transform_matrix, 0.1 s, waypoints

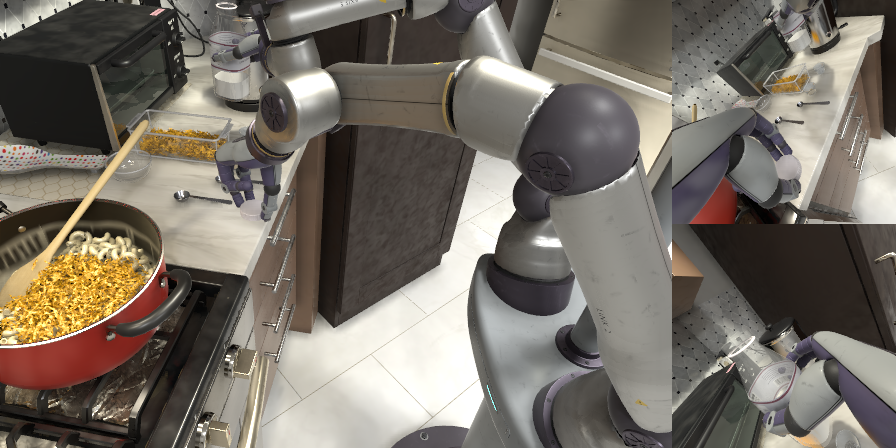R 626 -468 205, 86 -38 -35, -40 -92 0, 58, tips 16 13 137, 26 86 138, 6 87 137, -15 86 134. L 535 -96 105, 1 0 -100, -71 70 -1, 34, tips 16 -24 137, 24 -73 138, 5 -75 138, -11 -28 72. Camera 432 522 579, -3 -77 -64, -100 0 6
right matrix: 0.319 -0.401 0.859 0.626 -0.138 -0.916 -0.377 -0.468 0.938 0.002 -0.347 0.205; gripper: 0.058; thumb: 0.016 0.013 0.137; index: 0.026 0.086 0.138; middle: 0.006 0.087 0.137; ring: -0.015 0.086 0.134
left matrix: -0.703 -0.712 0.006 0.535 -0.712 0.703 -0.003 -0.096 -0.002 -0.006 -1.000 0.105; gripper: 0.034; thumb: 0.016 -0.024 0.137; index: 0.024 -0.073 0.138; middle: 0.005 -0.075 0.138; ring: -0.011 -0.028 0.072

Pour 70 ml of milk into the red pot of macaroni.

right matrix: 0.317 -0.389 0.865 0.618 -0.128 -0.921 -0.367 -0.459 0.940 0.006 -0.342 0.213; gripper: 0.043; thumb: 0.019 0.039 0.133; index: 0.024 0.070 0.135; middle: 0.005 0.080 0.136; ring: -0.015 0.082 0.134
left matrix: -0.697 -0.717 -0.003 0.522 -0.717 0.697 -0.002 -0.089 0.004 0.001 -1.000 0.110; gripper: 0.020; thumb: 0.018 -0.038 0.134; index: 0.023 -0.066 0.136; middle: 0.005 -0.068 0.135; ring: -0.011 -0.028 0.071
